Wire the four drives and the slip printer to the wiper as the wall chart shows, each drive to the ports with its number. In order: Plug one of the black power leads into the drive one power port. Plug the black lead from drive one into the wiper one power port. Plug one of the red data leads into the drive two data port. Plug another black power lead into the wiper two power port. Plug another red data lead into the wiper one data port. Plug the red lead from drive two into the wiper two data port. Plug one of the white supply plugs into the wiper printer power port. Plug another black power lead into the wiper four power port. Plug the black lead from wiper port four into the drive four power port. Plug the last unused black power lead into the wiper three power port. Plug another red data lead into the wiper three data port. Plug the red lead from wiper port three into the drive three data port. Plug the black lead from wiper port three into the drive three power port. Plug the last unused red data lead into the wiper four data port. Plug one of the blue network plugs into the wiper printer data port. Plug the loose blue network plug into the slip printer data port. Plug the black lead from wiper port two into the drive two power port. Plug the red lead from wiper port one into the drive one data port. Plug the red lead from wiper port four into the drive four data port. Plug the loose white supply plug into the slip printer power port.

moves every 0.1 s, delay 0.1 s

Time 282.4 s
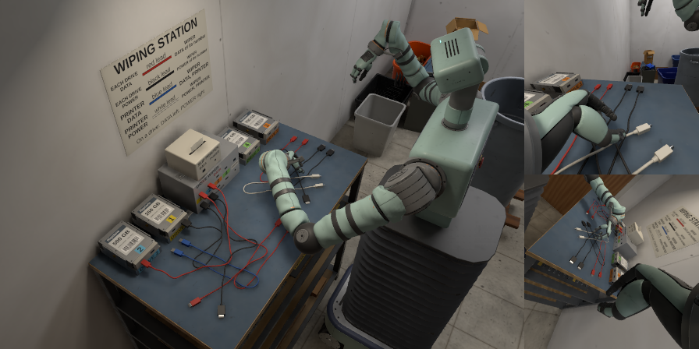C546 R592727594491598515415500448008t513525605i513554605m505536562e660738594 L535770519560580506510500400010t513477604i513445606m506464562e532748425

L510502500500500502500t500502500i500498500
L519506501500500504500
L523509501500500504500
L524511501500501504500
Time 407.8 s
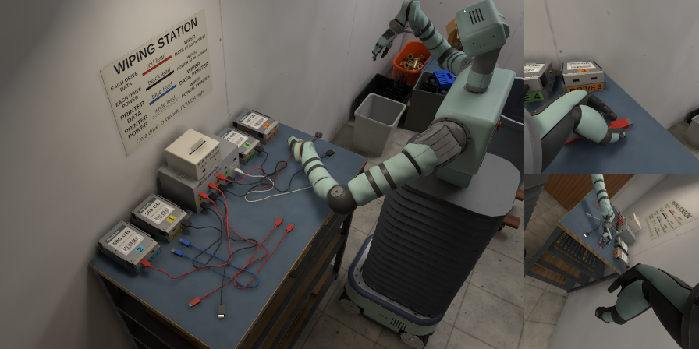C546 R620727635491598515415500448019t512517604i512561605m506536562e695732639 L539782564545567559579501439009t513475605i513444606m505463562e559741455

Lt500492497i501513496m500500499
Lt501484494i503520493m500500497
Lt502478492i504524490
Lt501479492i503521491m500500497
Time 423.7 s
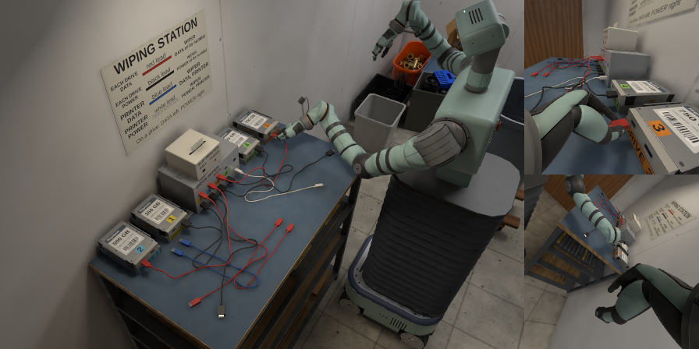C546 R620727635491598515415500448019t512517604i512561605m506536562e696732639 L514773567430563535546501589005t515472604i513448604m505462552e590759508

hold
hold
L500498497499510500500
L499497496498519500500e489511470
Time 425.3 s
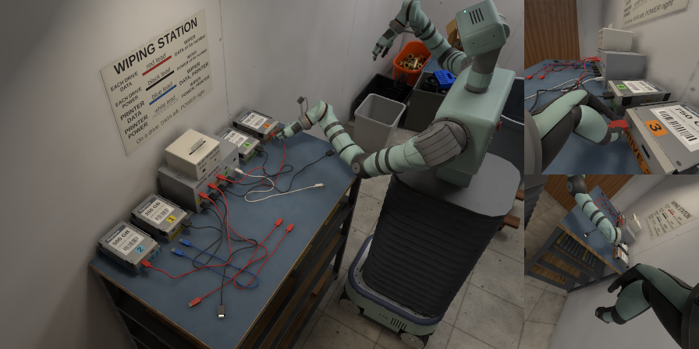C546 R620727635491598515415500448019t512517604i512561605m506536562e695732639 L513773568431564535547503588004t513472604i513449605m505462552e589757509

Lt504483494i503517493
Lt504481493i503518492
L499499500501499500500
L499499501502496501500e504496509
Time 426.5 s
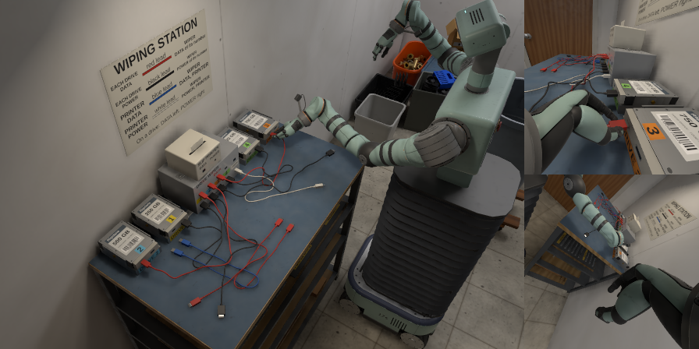C546 R620727635491598515415500448019t512517604i512561605m506536562e695732639 L513773569428562530536497593004t512472604i513450604m505462552e595753519

L497499500501499500500
hold
hold
L496500499501504501500t507477490i504522490
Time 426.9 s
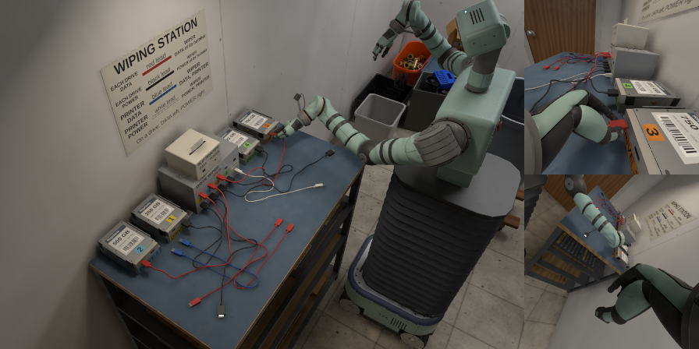C546 R620727635491598515415500448019t512517604i512561605m506536562e695732639 L513773569428562529534496594004t512472604i513449604m505462552e595753519

L496501499501507502500t508467482i507531482m500500501
L496501499501506503500t508466481i507532481
L495501500502503502500t508466481i507532480
L494500501505498499500e493494501
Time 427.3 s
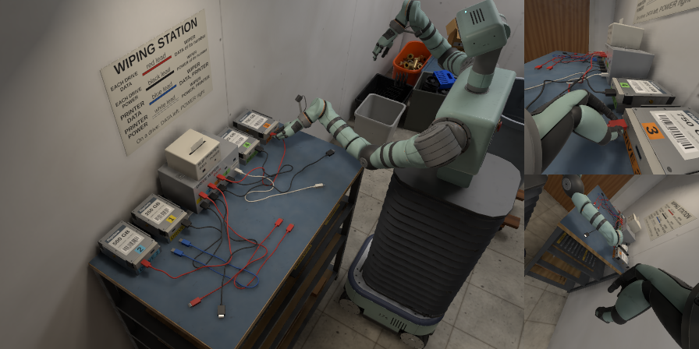C546 R620727635491598515415500448019t512517604i512561605m506536562e695732639 L513773569428560536541495591003t512471603i513450604m505462553e596757516

L493500503506495497500e495488510
L493501504501497499500
L493501504497501501500
L493500503500499500500
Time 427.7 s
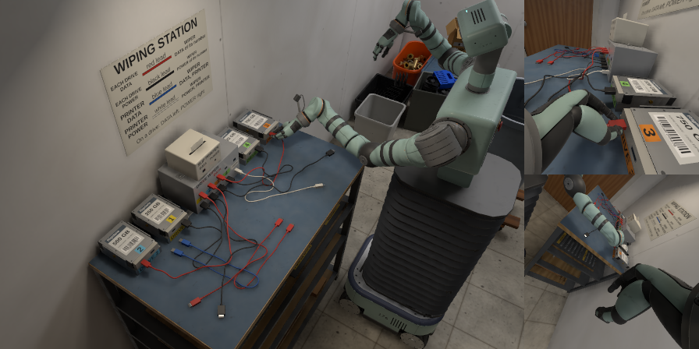C546 R621727635491598515415500448019t512517604i512561605m506536562e695732639 L512773570428560535538492592002t512471603i513449604m505462553e595754518

L494501503503497498500t506467481e499491510
Le501493508
hold
hold
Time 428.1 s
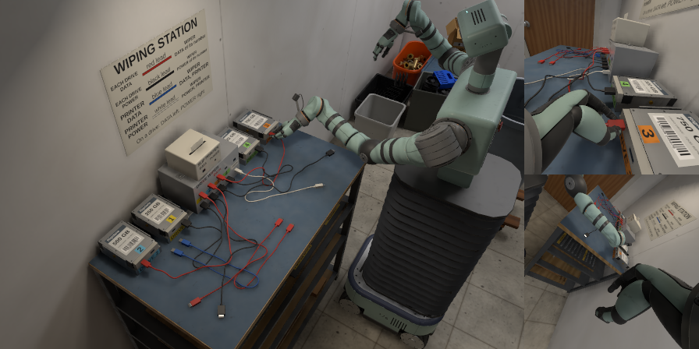C546 R621727634491598515415500448019t512517604i512561605m506536562e695732639 L511773570428560534535490593001t509469602i513448604m505462553e596752520

hold
L497501500498505501500
L499501498495511502500e497514483
L500501497494513503500e493517477
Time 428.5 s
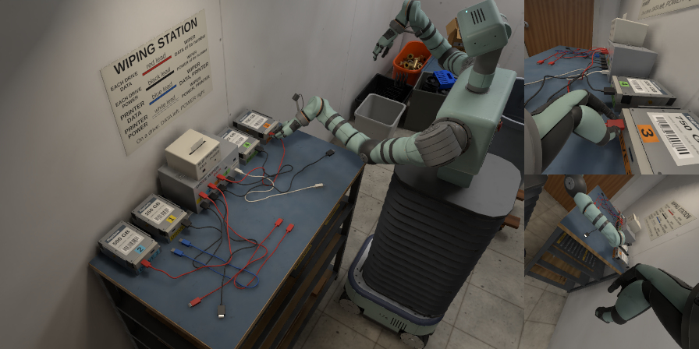C546 R620727635491598515415500448019t512517604i512561605m506536562e695732639 L511773570429561536540493591002t509469602i513448604m505462553e595755517

L501501496494512502500e493514478
L502501497496507501500e495508486
L501500498
L501499498500501500500
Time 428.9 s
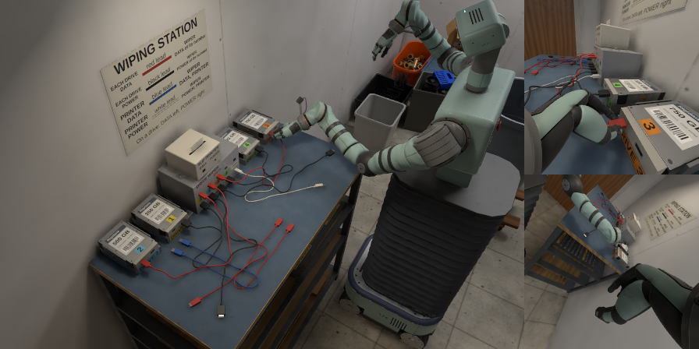C546 R620727635491598515415500448019t512517604i512561605m506536562e695732639 L512774570432561541552500586002t512470603i513449604m505462553e593759511

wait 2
Lt503474488i505527487
Lt501491497i502510497
Lt500501500i500499500
Lt500501500
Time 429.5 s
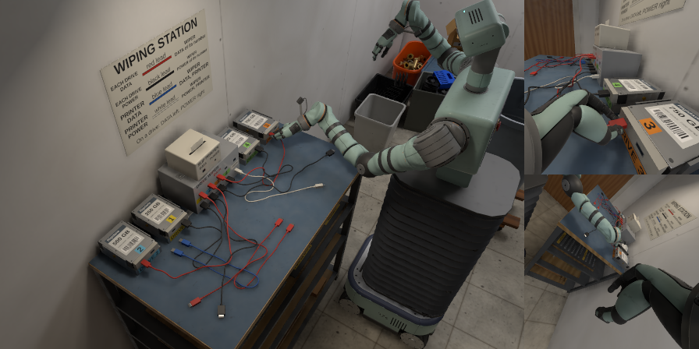C546 R620727635491598515415500448019t512517604i512561605m506536562e695732639 L512774570433561541552500585004t513471603i514448605m505462553e594759510

L500499499t499501500i499498500
Lt500501500i500498500
Lt500503500i500496500
Lt500504499
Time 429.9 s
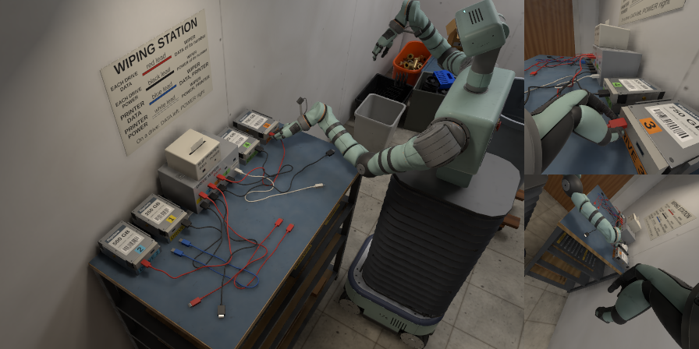C546 R620727635491598515415500448019t512517604i512561605m506536562e695732639 L512774570433561541552500585008t513474604i513445605m505462553e594759510

Li500498500
Lt500504500m500501504
Lt500503501m500502506
Lm500501506
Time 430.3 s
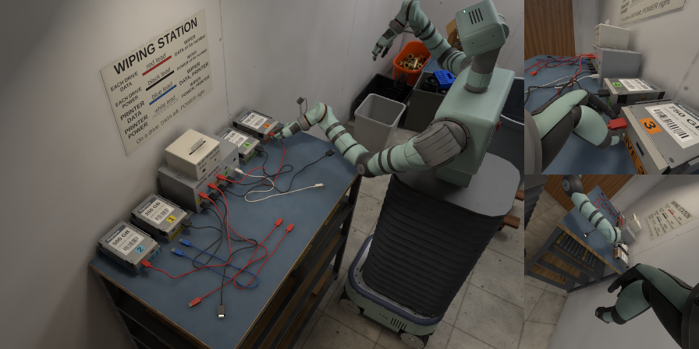C546 R620727635491598515415500448019t512517604i512561605m506536562e696732639 L512774570433561541552500585013t513478603i513443605m505463556e594759510

L501497498m500500505
L503487495500502500500i499499501m500500504e496501494
L504476492500505500500m500500502e490504486
L501472488499515499500m500500502e484508473
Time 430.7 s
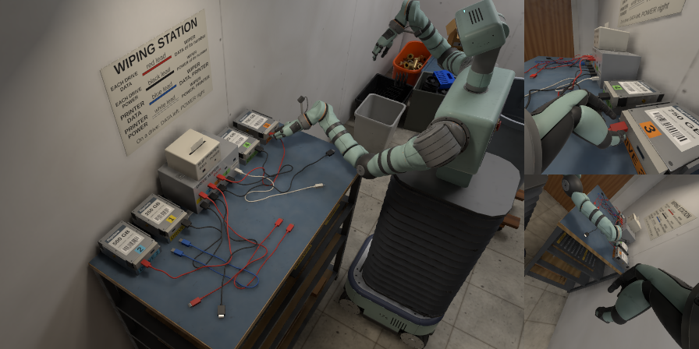C546 R620727635491598515415500448019t512517604i512561605m506536562e695732639 L513769568434562544555500583014t512479604i513442606m505464562e592761507

L498473485498525498500e481511462
L498476483498530498500e479508454
L499481481498531499500e475503448
L501486480498532499500e475498445
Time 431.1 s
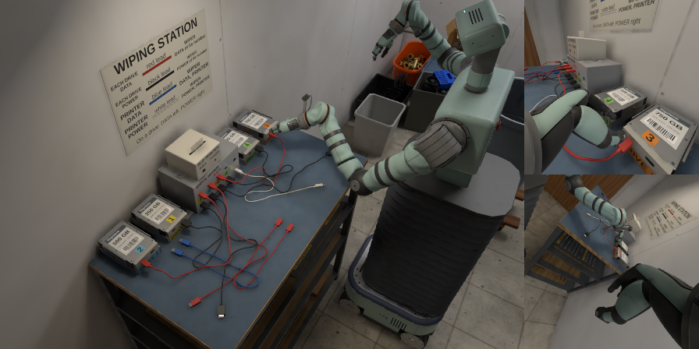C546 R620727635491598515415500448019t512517604i512561605m506536562e695732639 L513759562458565564584501554014t512479604i512441606m505464563e583764487

L504490479498533499500e478494444
L505493479498533499500e479488444
L506495479498533499500
L507497479498533498500
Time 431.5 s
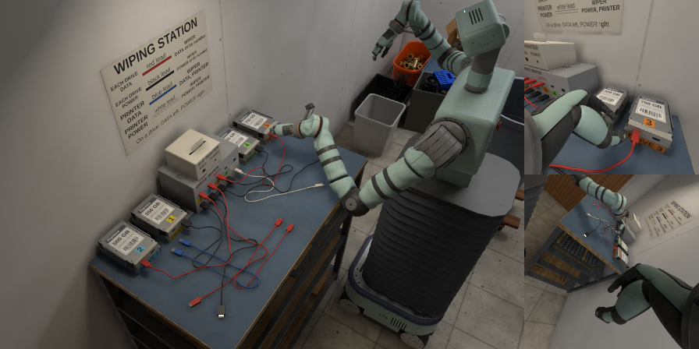C546 R620727635491598515415500448019t512517604i512561605m506536562e696732639 L516757554493568573600501508014t512479604i512441606m505464563e574760464

L508498479498533499500
L508499478499533499500
L509499477499532499500
L511499474499529499500
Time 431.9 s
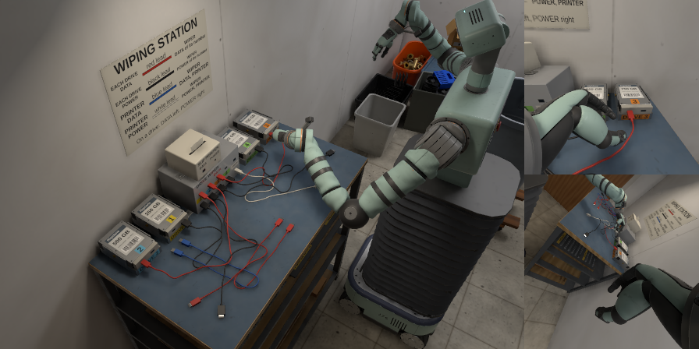C546 R620727635491598515415500448019t512517604i512561605m506536562e696732639 L521757545529570565592500460014t513479604i512441606m505464563e567748446

L514500471500524499500e500488479
L515500472501514500500
L514500477
L508500486500502499500
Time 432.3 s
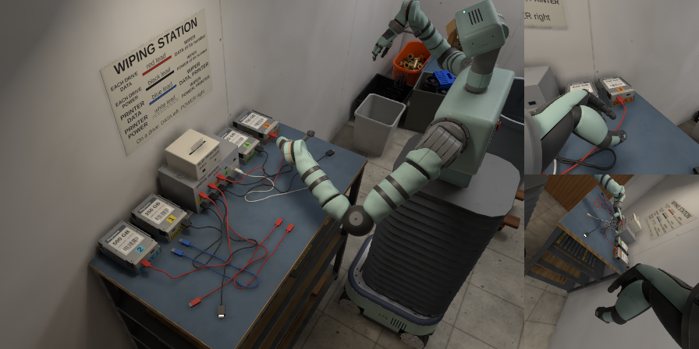C546 R620727635491598515415500448019t512517604i512561605m506536562e696732639 L527758533542571557580500441014t512479604i512441606m505464563e570745436

L503499495
hold
hold
hold
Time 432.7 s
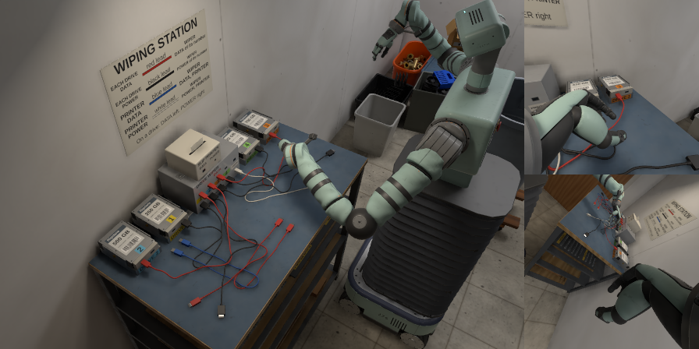C546 R620727635491598515415500448019t512517604i512561605m506536562e695732639 L528758532544570556580499440014t512479604i512441606m505464563e570745435

hold
B498497500
B494486500
B487473500
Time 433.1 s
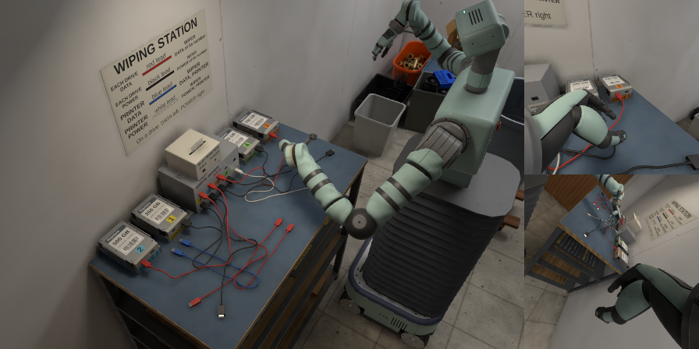C546 R621727635491598515415501448019t512517604i512561605m506536562e698732640 L529759533544570557580499440014t512479604i512441606m505464563e573745437

B482462500
B478454500
B476450500
B477452500
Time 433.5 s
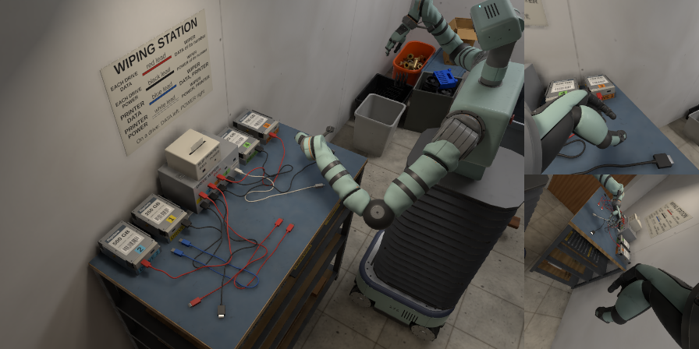C546 R642727647491598515415500448019t512517604i512561605m506536562e717732651 L549758545543570556580499440014t512479604i512441606m505464563e591745447

B481459500
B486470500
B492483500
hold
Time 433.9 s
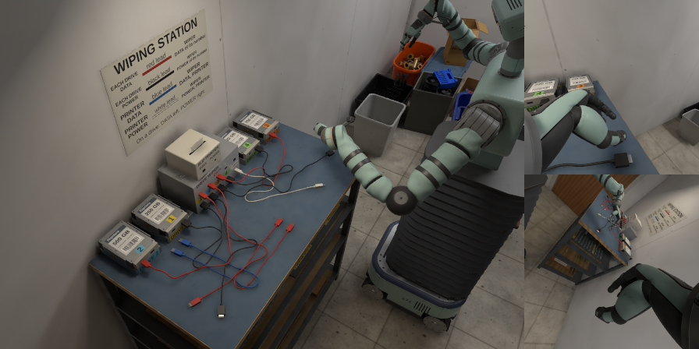C546 R655727656490598515415500448019t512517604i512561605m506536562e728732659 L563758553543570556580499440014t512479604i512441606m505464563e604745455

hold
hold
hold
hold
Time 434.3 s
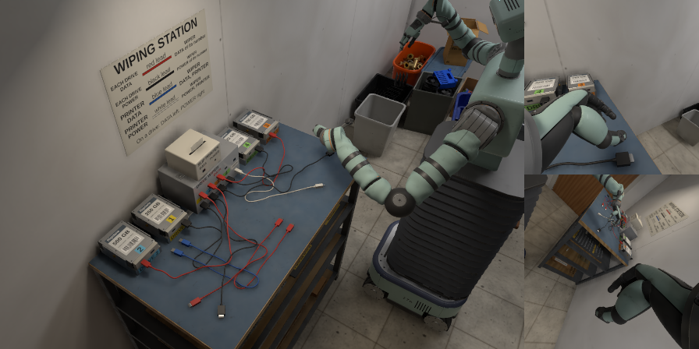C546 R653727654491598515415500448019t512517604i512561605m506536562e729732659 L561759552544570556580499440014t512479604i512441606m505464563e604745455

hold
hold
hold
hold
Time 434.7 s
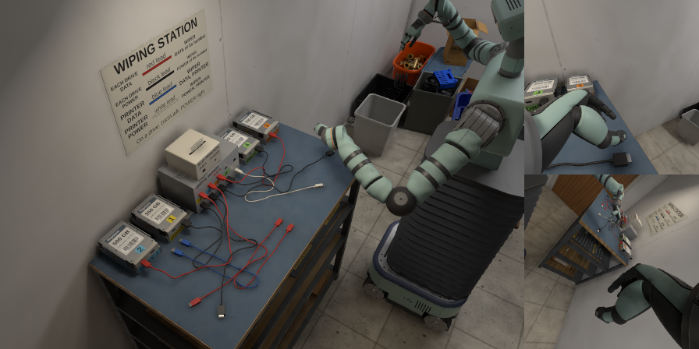C546 R654727655491598515415500448019t512517604i512561605m506536562e729732659 L562758552544570556580499440014t512479604i512441606m505464563e604745455

hold
L496504492501503500500t500505500i500496499
L491512485501507500500
L487518481502511499500
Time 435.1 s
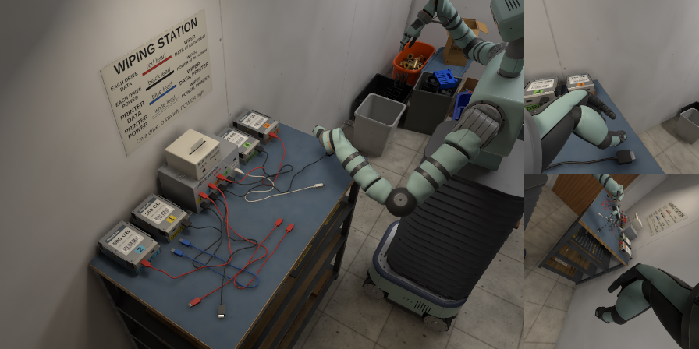C546 R654727655491598515415500448019t512517604i512561605m506536562e729732659 L559761549547570555577499436018t512482604i512439605m505463563e604745455

L485522480502513499500i500498500
L489521485502511499500
L495518491501507499500
L499509496500504500500
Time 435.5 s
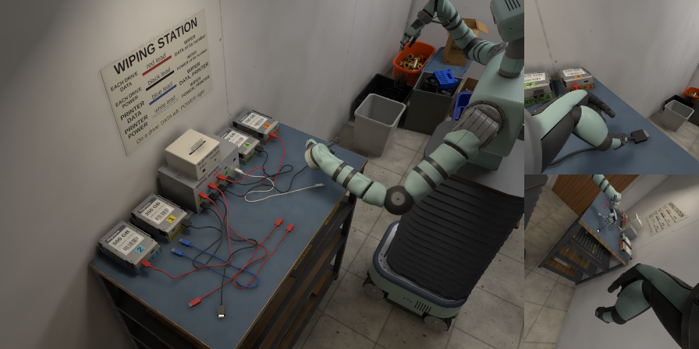C546 R653727655491598515415500448019t512517604i512561605m506536562e729732659 L555771543556567549565500424021t512484604i512437605m505463563e603747460

hold
hold
L501499500
L502500501
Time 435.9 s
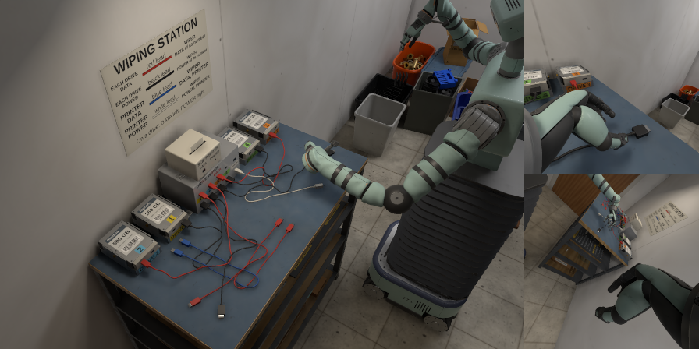C546 R654727655491598515415500448019t512517604i512561605m506536562e729732659 L555771542557567548564500423021t512484604i512437605m505463563e603747460

L507502506
L514504511500501500500
L519506515500502499500
L520509516501502500500
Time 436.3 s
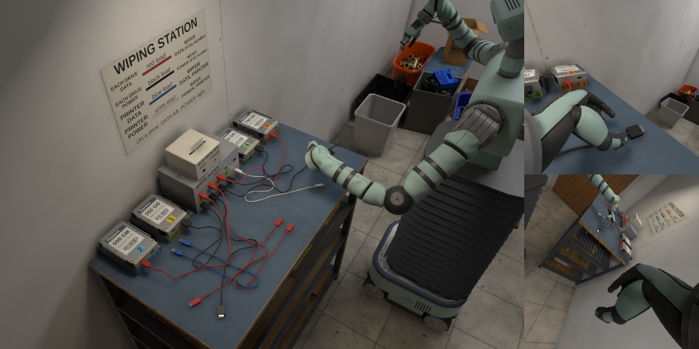C546 R654727655491598515415500448019t512517604i512561605m506536562e729732659 L561774548558567546563500422021t512484604i512437605m505463563e604750461

L516513513501502500500
L511517509
L506516504
L503511501
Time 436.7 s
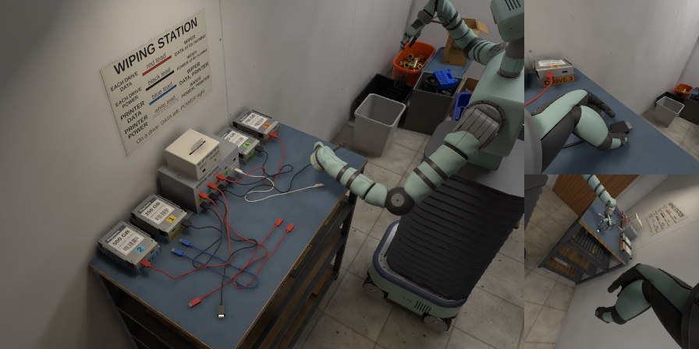C546 R654727655491598515415500448019t512517604i512561605m506536562e729732659 L565781551559567546562500421021t512484604i512437605m505463563e607754464

L501505499
hold
hold
Lt499501501
Lt499498501i500502500
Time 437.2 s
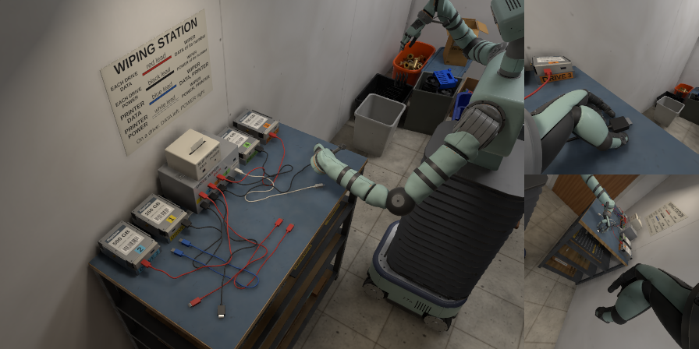C546 R654727655491598515415500448019t512517604i512561605m506536562e729732659 L565782551559567546562500421021t514483605i513437605m505463563e608754464

Lt499492500i500508500
Lt499497500i500505500
Lt500487497i501512498m500500498
Lt500480494i502520494m500500497
Lt501478493i503522493
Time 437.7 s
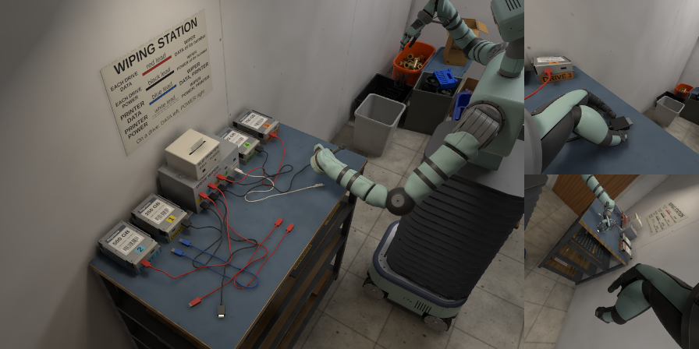C546 R654727655491598515415500448019t512517604i512561605m506536562e729732659 L565782551559567546562500421008t514475603i514445605m506463561e608754464

Lm500500497
Lm500500497
Lt501483494
Li501518493m500500497
